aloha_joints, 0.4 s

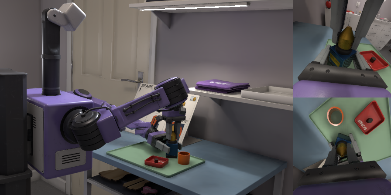R joints 117 21 64 76 -32 -98 -2, 570 -95 98, 0 0 -100, -98 18 0, 31. L joints 89 22 68 76 27 -39 77, 571 -104 46, 6 -98 -20, -100 -6 -1, 70. Torso joints 570. Base. Camera -434 -1113 499, 63 76 -16, 77 -63 5
[1.549, 0.391, 1.195, 1.331, 0.467, -0.677, 1.351, 0.75, 2.034, 0.362, 1.120, 1.327, -0.553, -1.719, -0.029, 0.33, 0.570, 0.000, 0.000, 0.000]

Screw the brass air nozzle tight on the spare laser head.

[1.551, 0.388, 1.192, 1.329, 0.467, -0.676, 1.356, 0.64, 2.177, 0.267, 0.884, 1.318, -0.394, -1.571, 0.886, 0.22, 0.571, 0.000, 0.000, 0.000]
